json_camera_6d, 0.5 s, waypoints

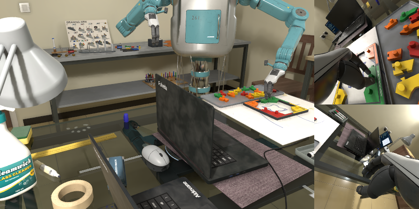R -12 -312 1268, 1 93 37, 9 37 -93, 31, tips 15 24 124, 24 70 125, 6 70 125. L 555 -42 1277, -1 94 34, 66 -25 70, 3, tips 15 -34 125, 16 -60 126, 6 -44 71. Base. Camera 469, -1 -93 -37
{"right": {"position": [-0.012, -0.312, 1.268], "rotation": [0.996, -0.040, 0.077, 0.086, 0.368, -0.926], "gripper": 0.031, "thumb": [0.015, 0.024, 0.124], "index": [0.024, 0.070, 0.125], "middle": [0.006, 0.070, 0.125]}, "left": {"position": [0.555, -0.042, 1.277], "rotation": [-0.748, -0.234, 0.621, 0.664, -0.253, 0.704], "gripper": 0.003, "thumb": [0.015, -0.034, 0.125], "index": [0.016, -0.060, 0.126], "middle": [0.006, -0.044, 0.071]}, "base": [0.000, 0.000, 0.000]}

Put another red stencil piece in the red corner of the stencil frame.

{"right": {"position": [-0.012, -0.312, 1.268], "rotation": [0.996, -0.040, 0.077, 0.086, 0.368, -0.926], "gripper": 0.032, "thumb": [0.015, 0.024, 0.124], "index": [0.024, 0.070, 0.125], "middle": [0.006, 0.070, 0.125]}, "left": {"position": [0.500, -0.071, 1.295], "rotation": [-0.673, -0.261, 0.692, 0.739, -0.232, 0.632], "gripper": 0.013, "thumb": [0.015, -0.027, 0.125], "index": [0.015, -0.066, 0.126], "middle": [0.006, -0.044, 0.074]}, "base": [0.000, 0.000, 0.000]}
